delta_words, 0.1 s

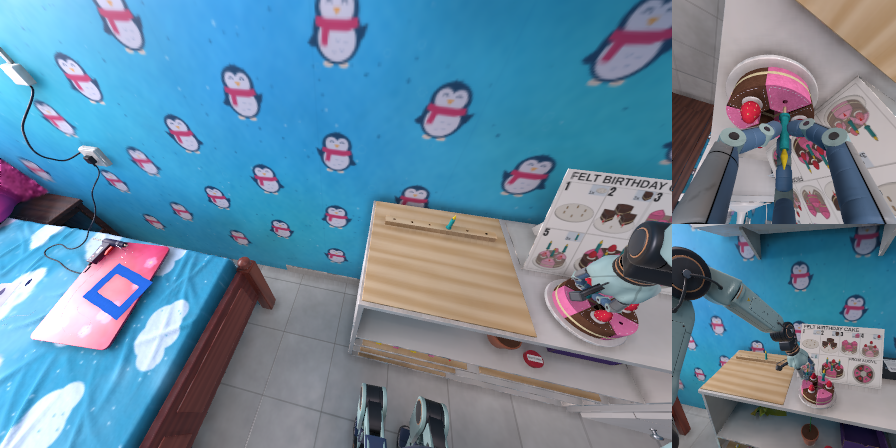R 609 502 216, 42 90 13, 18 -22 96, 8, tips 0 -11 146, 11 6 146, -10 6 146. Base. Camera 615, 0 77 64, 100 0 0

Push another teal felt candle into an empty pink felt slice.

R down 5 tipright 2 close 8t500507497i490494494m507496496 B500500500
